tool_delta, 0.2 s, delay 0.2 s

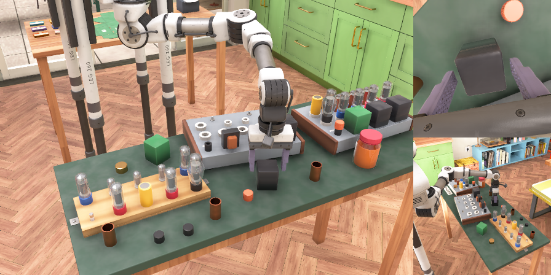R 160 666 885, 0 100 0, -100 0 0, 75. Base. Camera 729, -1 54 84, 100 1 0

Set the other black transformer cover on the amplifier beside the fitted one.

R500500504500500500454 B500500500
